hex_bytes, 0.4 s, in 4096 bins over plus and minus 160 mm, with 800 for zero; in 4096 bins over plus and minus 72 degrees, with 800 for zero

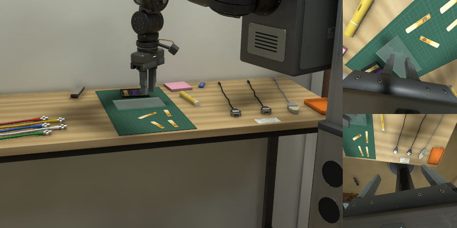R 230 249 1592, 0 100 0, 81 0 58, 110. L -65 503 1676, 1 100 0, -56 0 -83, 29. Base. Camera 555, 0 33 94, 100 -1 0

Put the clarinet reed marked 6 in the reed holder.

80080080080080080000090B8D98047F7800BF8BC7800800800
